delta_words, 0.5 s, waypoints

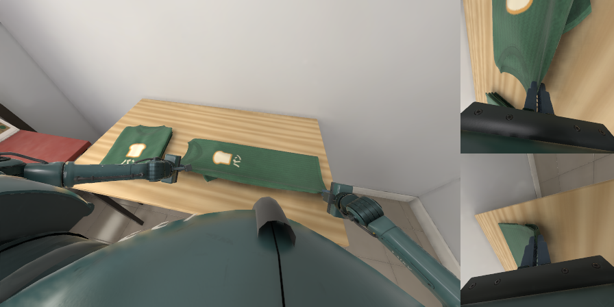R 386 581 276, 12 78 61, -16 63 -76, 4. L -227 587 408, 10 79 61, -17 61 -77, 4. Base. Head 12 50. Camera 627, 0 77 64, 100 0 0

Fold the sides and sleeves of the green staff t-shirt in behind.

R left 3 down 11 near 19 tipnear 2 close 4 L left 4 down 11 near 20 tipnear 2 tipleft 1 close 4 B500500500 E499499
